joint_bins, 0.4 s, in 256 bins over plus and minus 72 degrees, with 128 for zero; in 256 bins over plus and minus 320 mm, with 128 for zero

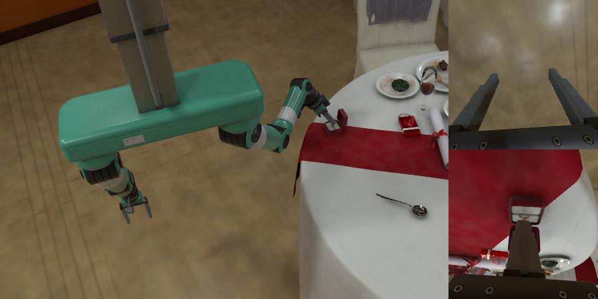R joints 42 36 73 158 87 -134, 332 -615 800, 1 -51 -86, 100 -1 2, 0. L joints 2 27 26 0 -53 -2, 337 211 527, 0 0 -100, 0 100 0, 80. Torso joints 196. Base. Camera -1073 -26 2195, 71 -8 -70, -23 -97 -12

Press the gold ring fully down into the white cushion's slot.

128 127 125 128 125 129 1 128 128 128 128 128 128 255 128 128 128 128
